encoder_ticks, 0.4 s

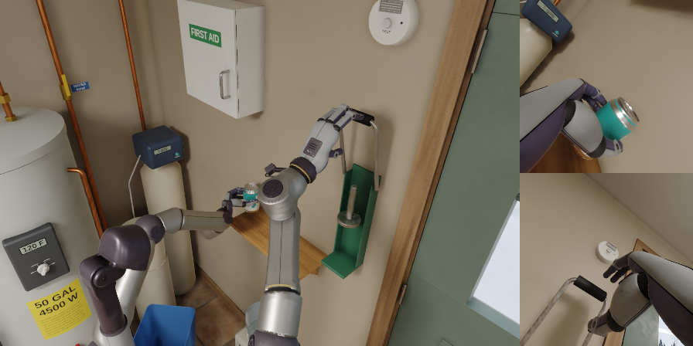R joints -31 7 73 -125 41 90, 530 -237 1592, 94 -28 -20, 19 -6 98, 83, tips 17 1 137, 27 101 138, 5 102 138, -16 102 134. L joints -10 42 83 30 -37 42, 780 197 1084, 85 -51 -9, -52 -86 -1, 59, tips 17 -10 137, 26 -85 138, 6 -86 138, -15 -86 134. Camera -270 -483 1988, 72 44 -53, 52 -86 0
1692,2131,2881,626,2509,3070,83,17,1,137,27,101,138,5,102,138,-16,102,134,1929,2523,2989,2389,1630,2526,59,17,-10,137,26,-85,138,6,-86,138,-15,-86,134

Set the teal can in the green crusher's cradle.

1692,2131,2881,625,2509,3070,83,17,1,137,27,101,138,5,102,138,-17,103,134,1837,2446,3056,2542,1577,2406,45,18,-23,136,25,-76,137,5,-82,137,-15,-84,134
